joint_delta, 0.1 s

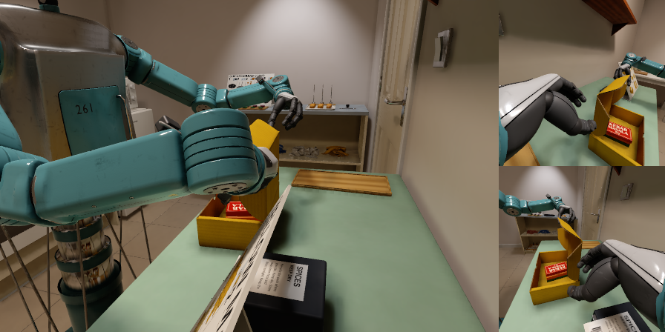R joints 53 26 -19 64 93 -92 -29, 528 -178 966, -41 50 -76, 60 78 19, 42, tips 15 19 124, 22 75 125, 4 75 125. L joints 53 36 -25 67 108 -77 -18, 555 201 1009, -31 -71 -63, -80 56 -23, 42, tips 15 -18 124, 21 -75 125, 4 -75 125. Torso joints 312. Base. Camera 639 -614 1162, -20 93 -32, 98 20 -3

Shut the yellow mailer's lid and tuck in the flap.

R555470500389500503519500t500500500i500500501m499500501 L589440459315486412415499t500500500m500499500 B500500500
